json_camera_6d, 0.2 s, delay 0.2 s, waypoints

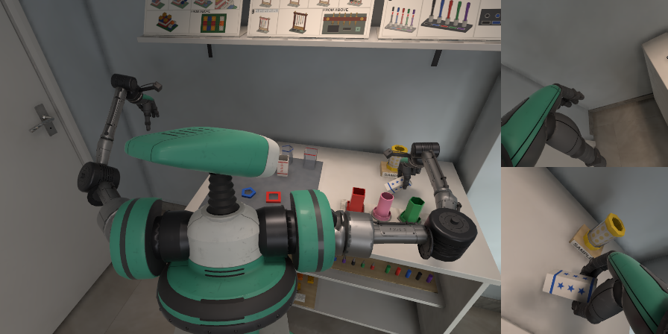R 586 58 1070, 11 85 51, 27 -52 81, 33, tips 15 22 124, 23 71 126, 7 69 125, -10 41 57, -22 41 52. L -397 -186 1130, 5 81 59, 1 59 -81, 96, tips 15 12 123, 21 -106 124, 4 -106 125, -13 -107 122, -28 -104 102. Base. Camera 784, -5 -81 -59
{"right": {"position": [0.586, 0.058, 1.070], "rotation": [-0.957, -0.044, 0.287, 0.267, -0.521, 0.811], "gripper": 0.033, "thumb": [0.015, 0.022, 0.124], "index": [0.023, 0.071, 0.126], "middle": [0.007, 0.069, 0.125], "ring": [-0.010, 0.041, 0.057], "little": [-0.022, 0.041, 0.052]}, "left": {"position": [-0.397, -0.186, 1.130], "rotation": [0.999, -0.047, -0.018, 0.013, 0.588, -0.809], "gripper": 0.096, "thumb": [0.015, 0.012, 0.123], "index": [0.021, -0.106, 0.124], "middle": [0.004, -0.106, 0.125], "ring": [-0.013, -0.107, 0.122], "little": [-0.028, -0.104, 0.102]}, "base": [0.000, 0.000, 0.000]}

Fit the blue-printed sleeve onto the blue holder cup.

{"right": {"position": [0.572, 0.052, 1.076], "rotation": [-0.916, 0.077, 0.394, 0.304, -0.508, 0.806], "gripper": 0.018, "thumb": [0.016, 0.038, 0.121], "index": [0.022, 0.063, 0.124], "middle": [0.006, 0.061, 0.123], "ring": [-0.010, 0.042, 0.056], "little": [-0.022, 0.042, 0.051]}, "left": {"position": [-0.398, -0.186, 1.130], "rotation": [0.999, -0.049, -0.017, 0.016, 0.589, -0.808], "gripper": 0.096, "thumb": [0.015, 0.012, 0.123], "index": [0.021, -0.106, 0.124], "middle": [0.004, -0.106, 0.125], "ring": [-0.013, -0.107, 0.122], "little": [-0.028, -0.104, 0.102]}, "base": [0.000, 0.000, 0.000]}
